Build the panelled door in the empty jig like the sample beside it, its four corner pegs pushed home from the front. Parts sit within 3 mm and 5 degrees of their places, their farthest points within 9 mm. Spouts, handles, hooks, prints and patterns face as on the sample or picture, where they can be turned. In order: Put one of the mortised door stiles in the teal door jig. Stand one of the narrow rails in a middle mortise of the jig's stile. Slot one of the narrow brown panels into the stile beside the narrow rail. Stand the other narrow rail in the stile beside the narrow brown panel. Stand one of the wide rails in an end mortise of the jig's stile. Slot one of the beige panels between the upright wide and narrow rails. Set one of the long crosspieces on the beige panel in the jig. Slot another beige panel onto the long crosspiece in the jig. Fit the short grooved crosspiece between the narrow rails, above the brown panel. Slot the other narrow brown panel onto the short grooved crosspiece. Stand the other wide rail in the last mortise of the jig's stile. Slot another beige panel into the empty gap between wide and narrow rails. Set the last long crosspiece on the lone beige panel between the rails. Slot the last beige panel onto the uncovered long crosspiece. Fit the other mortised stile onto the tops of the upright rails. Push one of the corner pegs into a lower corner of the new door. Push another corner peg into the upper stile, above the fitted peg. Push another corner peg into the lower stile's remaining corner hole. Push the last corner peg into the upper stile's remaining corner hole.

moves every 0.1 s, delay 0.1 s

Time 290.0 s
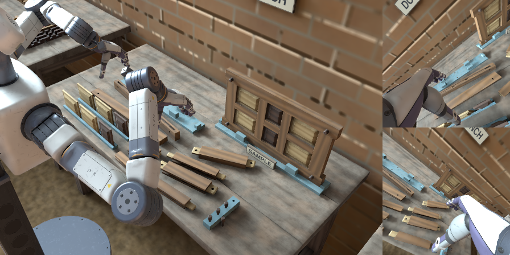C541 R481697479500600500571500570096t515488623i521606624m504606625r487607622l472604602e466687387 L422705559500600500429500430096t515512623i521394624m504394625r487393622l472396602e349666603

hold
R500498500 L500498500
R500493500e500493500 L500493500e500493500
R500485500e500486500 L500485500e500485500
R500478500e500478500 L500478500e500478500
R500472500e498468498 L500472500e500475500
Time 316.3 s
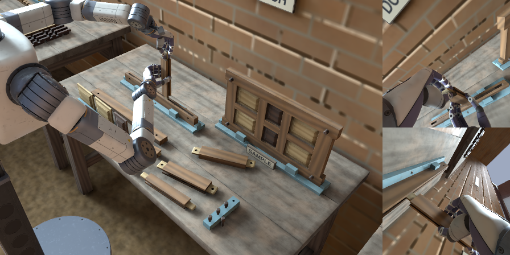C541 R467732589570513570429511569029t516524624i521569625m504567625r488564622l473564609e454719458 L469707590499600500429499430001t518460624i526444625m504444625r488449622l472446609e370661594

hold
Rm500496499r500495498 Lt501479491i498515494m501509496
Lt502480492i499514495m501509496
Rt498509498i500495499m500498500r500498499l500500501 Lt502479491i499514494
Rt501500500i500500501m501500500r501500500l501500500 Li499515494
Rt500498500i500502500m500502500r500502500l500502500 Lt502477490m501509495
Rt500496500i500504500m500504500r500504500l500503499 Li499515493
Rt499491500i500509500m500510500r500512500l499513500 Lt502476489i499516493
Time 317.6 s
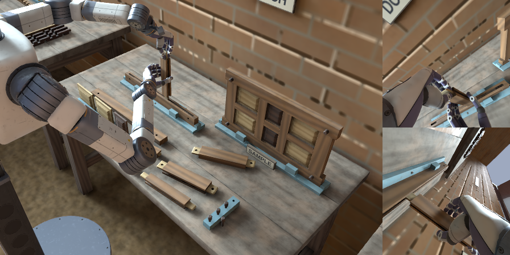C541 R467732589570513570429511569050t515514624i521579626m504579625r488579621l473580609e455719458 L469707590500600500429500430002t516460624i523444625m504443625r488449622l472446609e370661595

L501520500t503471486i496519491
L500523500499500501500i494520490
L499522500499500502500
L499519500i497519491
L499521500t504470485i498516493m500509497
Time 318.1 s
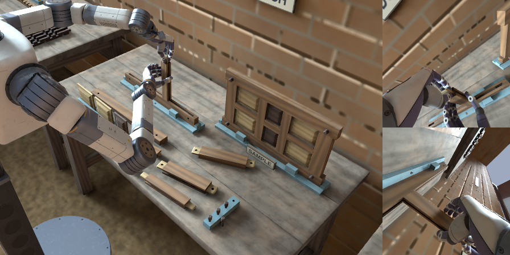C541 R467732589570513570429511569049t515515624i521579626m504579625r488580621l473581609e454719458 L469712590500600499429500430001t516460624i522444625m505443625r488449622l472446609e370664594

hold
L500520500
L500517500
L500512500499500502500
L501506500500500501500e501498500
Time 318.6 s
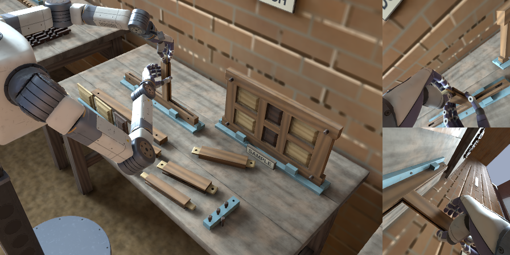C541 R467732589570513570429511569049t515515624i521579626m504579625r488580621l473581609e454719458 L469712590500600500429500430001t516460624i523444625m504443625r488449622l472446609e370665594

L501501500500500500500
L501498500
L500496499
hold
hold
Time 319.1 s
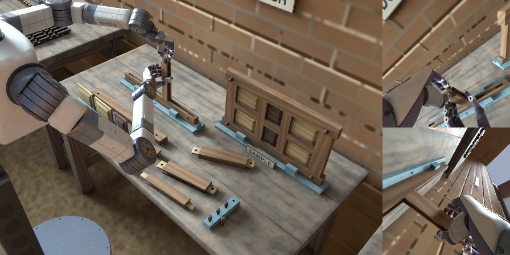C541 R467732589570513570429511569049t515515624i521579626m504579625r488580621l473581609e455719458 L469711590500600500429500430002t516460623i523444625m504443626r488449622l472446609e370663594

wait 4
Lt503471485m500510495
L500498499
hold
hold
hold
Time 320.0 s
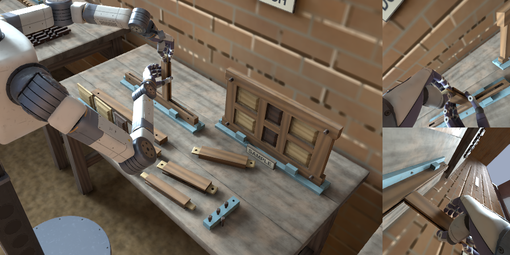C541 R467732589570513570429511569049t515515624i521579626m504579625r488580621l473581609e455719458 L469711590500600500429500430002t516460623i523444625m504443626r488449622l472446609e370663594

L500496500
L500492500
L500486500
L500483499
L499485500
L499489500
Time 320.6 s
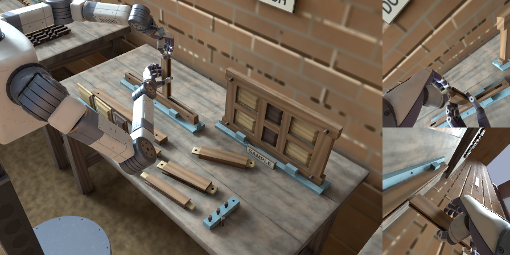C541 R467732589570513570429511569049t515515624i521579626m504579625r488580621l473581609e455719458 L469707590500600500429500430002t516460623i523444625m504443626r488449622l472446609e370661594

hold
L500495500
hold
hold
hold
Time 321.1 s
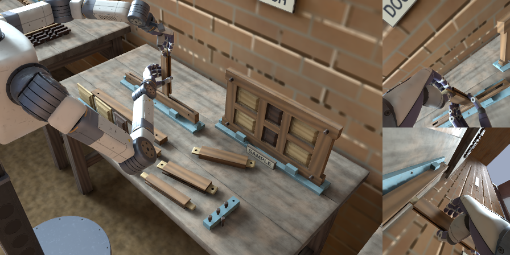C541 R467732589570513570429511569049t515515624i521579626m504579625r488580621l473581609e455719458 L469704590500600500429500430002t516460623i523444625m504443626r488449622l472446609e370660594

hold
L500500499
L500501499
hold
hold
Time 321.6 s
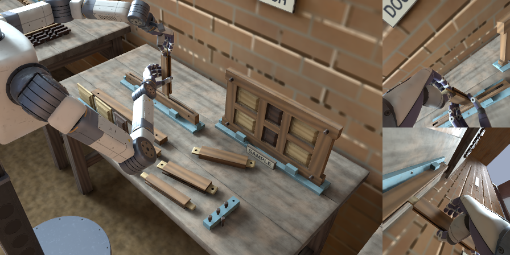C541 R467732589570513570429511569049t515515624i521579626m504579625r488580621l473581609e455719458 L469704590500600500429500430002t516460623i523444625m504443626r488449622l472446609e370660594

L499503500
L499506501
L499511501500500501500
L500516501t502472486i497518492m501511495
L500519501499500501500
L500521500499500501500e500507499
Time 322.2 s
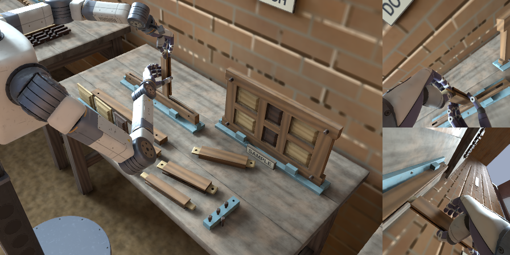C541 R467732589570513570429511569049t515515624i521579626m504579625r488580621l473581609e454719458 L469706590500600500429500430002t516460623i523444625m504443626r488449622l472446609e370662594

L499522500
L499524500499500502500
L499527500t503470485i496516493m500509496
L500529501
L500530502
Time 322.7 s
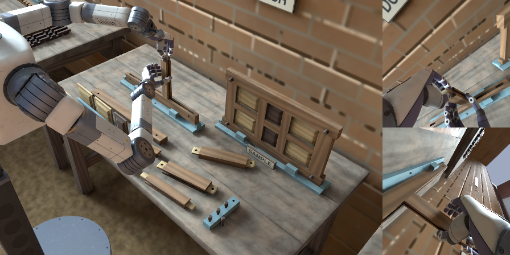C541 R466731589570513570429511569049t515515624i521579626m504579625r488580621l473581609e454719458 L469709590501600500429501430001t515460623i523444625m504443625r488449622l472446609e370663594

hold
L499528501
L500525501
L500519501500500503500
L500514501
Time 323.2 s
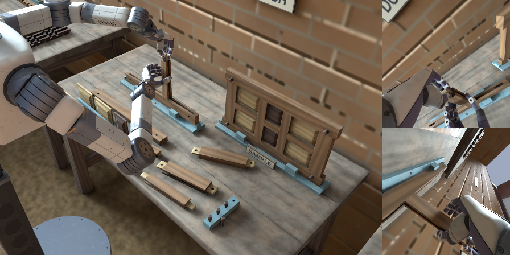C541 R466732589570513570429511569049t515515624i521579626m504579625r488580621l473581609e454719458 L469709590502600500429501430001t514460623i521444625m504443625r488449622l472446609e370663594

L500511501500500502500
L500509501
hold
hold
L499510500
L497512499499500502500
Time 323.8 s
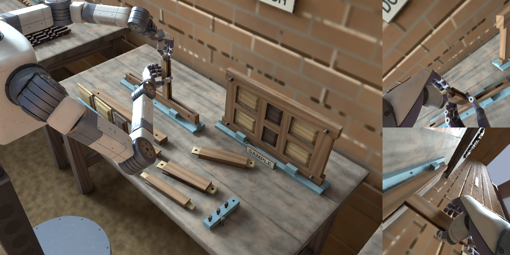C541 R467732589570513570429511569049t515515624i521579626m504579625r488580621l473581609e455719458 L469709590501600500428501430001t514460623i521444625m504443625r488449622l472446609e370663594

L497517500499500503500
L497523500
L498529501498499504500
L497534500
L498536501
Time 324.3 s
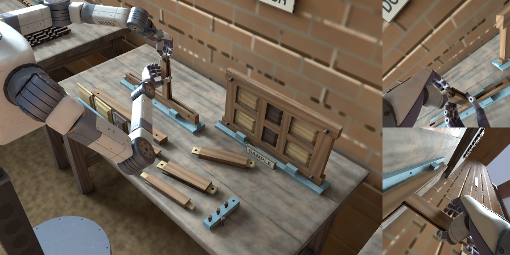C541 R466731589570513570429511569049t515515624i521579626m504579625r488580621l473581609e454718458 L468709590502600500429501430001t514460623i521444625m504443625r488449622l472446609e370664594

L498538500
L498538501498500506500
hold
L498535500e500509498
L499531500499500505500e501507498
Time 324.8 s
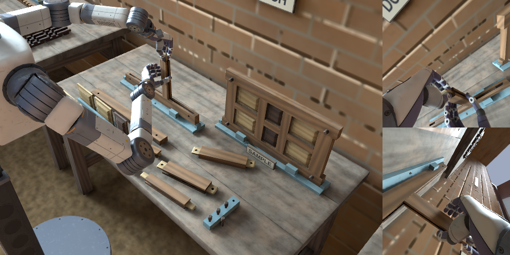C541 R466731588570513570429511569049t515515624i521579626m504579625r488580621l473581609e454719458 L468709590502600500429501430001t514460623i521444625m504443625r488449622l472446609e370664594

L499524499499500504500e500505499
L500516499500501503500e499503500
L500512500
L500509500500500502500
hold
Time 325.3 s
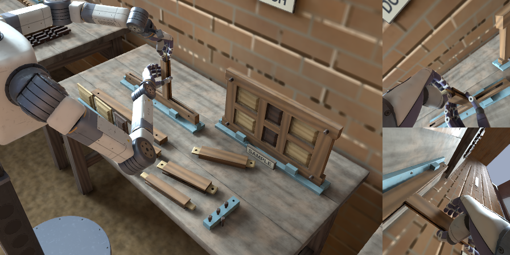C541 R467732589570513570429511569049t515515624i521579626m504579625r488580621l473581609e455719458 L469709590502600501428501430002t514460623i521444625m504443625r488449622l472446609e369663595

hold
hold
L499511500499500503500
L499513501
L499519501498500503500
L498524501498500503500
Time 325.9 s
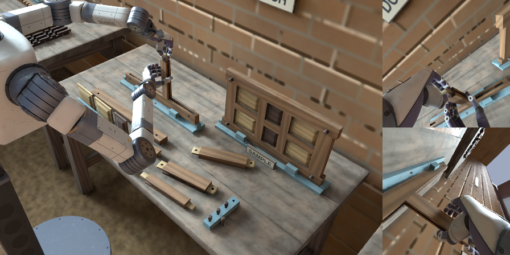C541 R467732589570513570429511569049t515515624i521579626m504579625r488580621l473581609e455719458 L468709589501600500429501430002t514460623i521444625m504443625r488449622l472446609e370663595

L498529501
L498534501499500505500
L498536501
L498538500498500506500
hold
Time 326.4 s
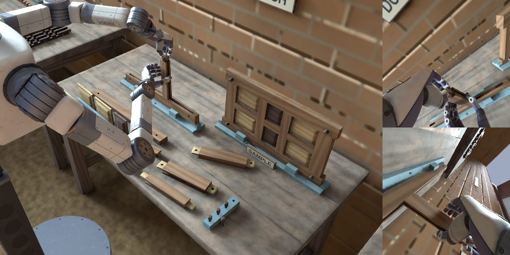C541 R466731588570513570429511569049t515515624i521579626m504579625r488580621l473581609e454719458 L468709590502600500429502430001t514460623i521444625m504443625r488449622l472446609e370664594

hold
L498535500498500505500
L498531500
L499524500499500504500
R504503503 L500516499500500503500
L500512499
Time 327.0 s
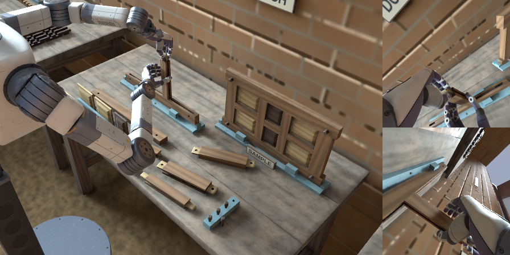C541 R466732589570513570429511569049t515515624i521579626m504579625r488580621l473581609e454719458 L468709590502600500429501430001t514460623i521444625m504443625r488449622l472446609e369664595

L500509500
hold
hold
L499511500
L499513501499500502500
L499519501499500503500e500503499
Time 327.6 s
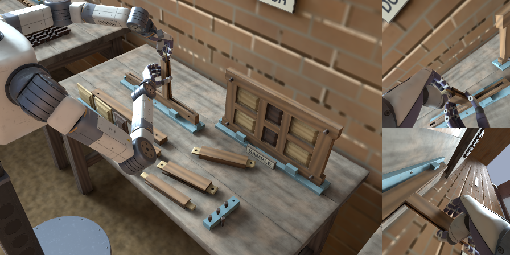C541 R467732589570513570429511569049t515515624i521579626m504579625r488580621l473581609e455719458 L468709589501600500429501430002t514460623i521444625m504443625r488449622l472446609e370664594

L499524501
L498529501498500504500
L498534501
L498536501498500505500
L498538501
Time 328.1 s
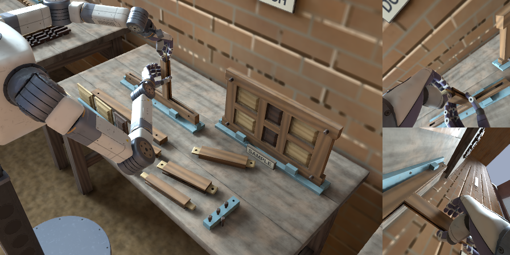C541 R466731589570513570429511569049t515515624i521579626m504579625r488580621l473581609e454718458 L468709590502600500429501430001t514460623i521444625m504443625r488449622l472446609e370663594

L498538501498500506500
hold
L499535500
L499531500499500505500
L500524499499500504500
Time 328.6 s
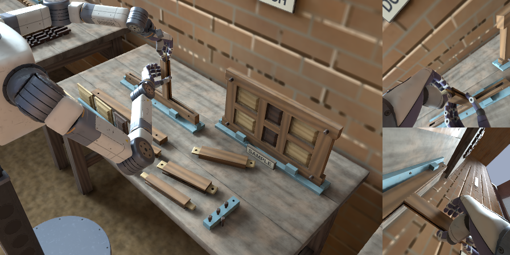C541 R466731588570513570429511569049t515515624i521579626m504579625r488580621l473581609e454719458 L468709590502600500429501430001t514460623i521444625m504443625r488449622l472446609e370663594

L500516499500500503500
L500512500
L500509500500500502500
L499509500
hold
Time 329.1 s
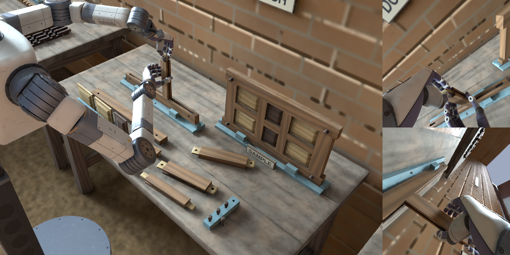C541 R467732589570513570429511569049t515515624i521579626m504579625r488580621l473581609e455719458 L469709589501600500429501430002t514460623i521444625m504443625r488449622l472446609e370663594

hold
hold
L500511501499500502500
L499513502499500503500
L499518502
L499524501499500503500
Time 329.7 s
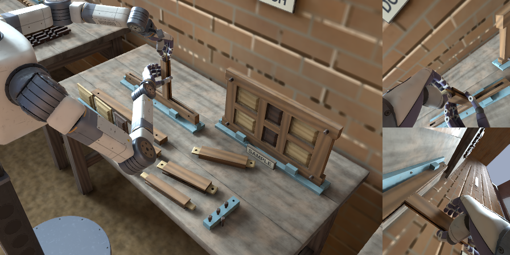C541 R467732589570513570429511569049t515515624i521579626m504579625r488580621l473581609e455718458 L468709590501600500429501430002t514460623i521444625m504443625r488449622l472446609e370663594

L499529501498500504500
L498534501
L498536501
L498538501
hold
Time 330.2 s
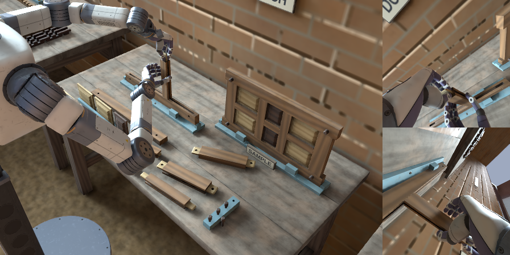C541 R466731588570513570429511569049t515515624i521579626m504579625r488580621l473581609e454718458 L468709590502600500429502430001t514460623i521444625m504443625r488449622l472446609e370664594

L499537501498500506500
L499535501
L499531500498500505500e502507498
L500524500499500504500e500504499
L500516500500500503500e499502500
L500512500500500502500e500501500
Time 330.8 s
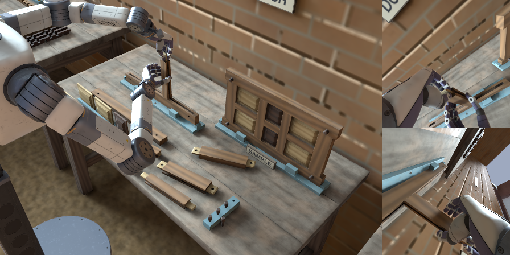C541 R466731589570513570429511569049t515515624i521579626m504579625r488580621l473581609e454719458 L469709590502600500429501430001t514460623i521444625m504443625r488449622l472446609e370663594

L500509500e499502500
Le501502499
hold
hold
R500501502t500505500i500495500m500495500r500495500l500494500 L500507501
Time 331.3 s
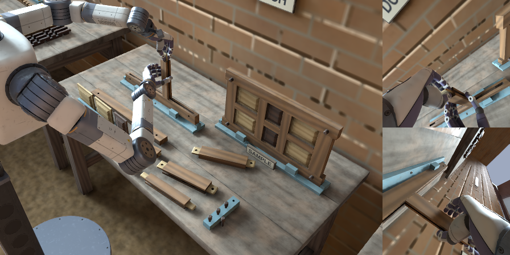C541 R467732589570513570429511569049t515515624i521579626m504579625r488580621l473581609e455719458 L469709590501600500429501430002t514460623i521444625m504443625r488449622l472446609e370663595

L500504501
R500502502t500505500i500494500m500495500r500495500l500494500 L500502501
Rt500504500i500494500m500495500r500495500l500494500 L500500500
Rt500504500i500494500m500495500r500495500l500495500
Rt500499500i500494500m500495500r500496500l500495500
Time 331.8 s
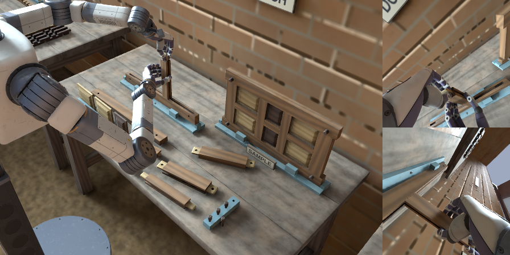C541 R467732590570513570429511569038t515519625i521572626m504572625r488573621l473573609e454719458 L469709590500600500429500430002t515459623i521443625m504442626r488449622l472446609e370662595

Ri500494500m500495500r500496500l500495500 L500500500i499518492m501510495
Ri500493500m500495500r500496500l500495500
R499500501i500499500m500495500r500496500l500495500 L499500501
R499500501i500500499m500495500r500496500l500495500 L498500502
R498500502m500494500r500496500l500495500
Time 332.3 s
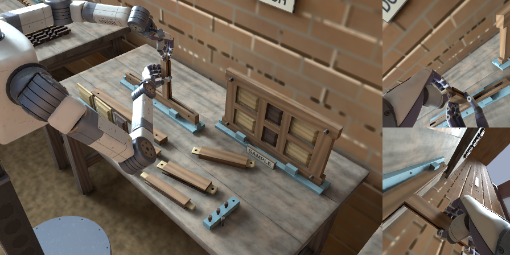C541 R467732590570513570429511569032t515517625i521565626m504564626r488566621l472565609e454719458 L469709590500600500429500430002t515459623i522443625m504442625r488449622l472446609e370662595

Rt500507499i500494499m500499499r500492500l500496500 L498500502
R499500501t501515497i500490498m500498498
Rt502522495i500488497m500497497
Rt502522495m500495498
Rt501521496i499489497
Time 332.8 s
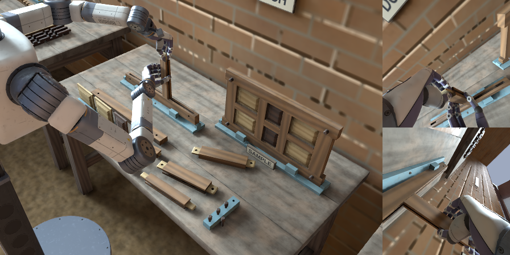C541 R466732590570513570429512569029t515519624i522564626m504562625r487561622l472561609e454719459 L468709590500600500429500430002t515459623i522443625m504442625r488449622l472446609e369662595

Rr500496498
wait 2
R498500501
R497499502 L499499500
R497498503
R497498503
R497497502 L500498500
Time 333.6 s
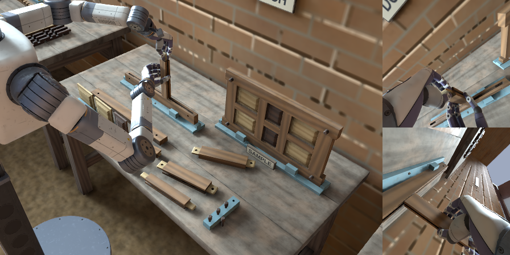C541 R466732591570514570429512569029t516519624i521563626m504562625r487560622l472560609e454719459 L468709591500600500429500430002t515459623i522443625m504442625r488449622l472446609e369662595

R496497503 L500498499
Rt500521495m500497499r501498499l500499500
hold
hold
R498499500 L501501498
R499501499t500517497i500493498m500499500r500499500 L501502497
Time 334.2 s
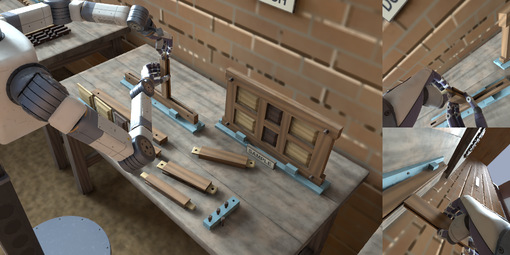C541 R465732592570514570429512569029t515518624i521562626m504561625r488560621l472559609e453719460 L468709591500600500429500430002t515459623i522443625m504442625r488449622l472446609e369662595

R500502499t500506500i500498500 L501503497
R500502499t500499500i500501500m500501500r500501500l500501500 L501503498
R500501499t500497500i500503500m500503500r500503500l500504500
Rt499496500i500505500m500506500r500504500l500506500
Rt499491499i500516499m500514500r500514500l500520500
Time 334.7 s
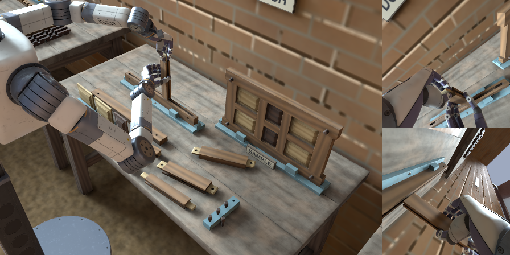C541 R465733591570513570429511569034t516515625i521565626m504563625r488562622l473562609e453719459 L468710590500600500429500430002t515459623i522443625m504442625r488449622l472446609e369663595

Rt499493499i500513499m500514500r500512500l500517500
Rt499500500r500511500l500513500
Rt499506500i500502500r500507500
Rl500501500
Rt500504500
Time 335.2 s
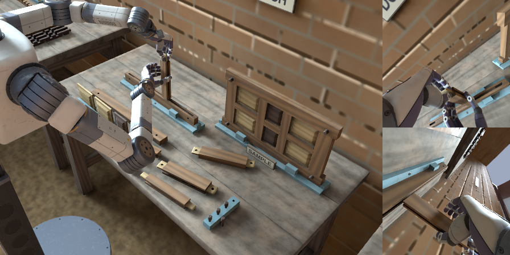C541 R465733591570513570429511569051t515512624i521579625m504578625r488578622l472582610e453719459 L468710590500600500429500430002t515459623i522443625m504442625r488449622l472446609e369663595

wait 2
L500500500t502485494i499510496m500506497
Lt501500500i500501500m500501500
Lt500502500i500498500m500498500r500498500l500498500
Lt500503500i500496500m500496500r500495500l500495500
Lm500496500
Lm500498500
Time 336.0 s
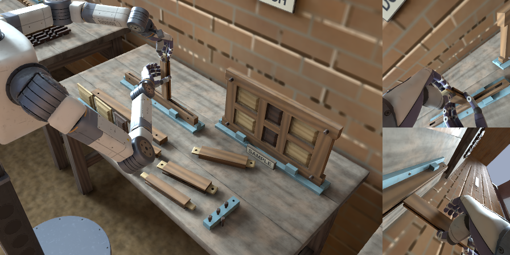C541 R465732591570513570429511569049t515515624i521579625m504578625r488579622l473581609e453719459 L468710590500600500429500430007t515463624i522441626m504440625r488447622l472444609e369663595

Lt500503500m501500500r500493500l500494500
R500500500 Li499500500m500501500r500494500
hold
Lt500502501
hold
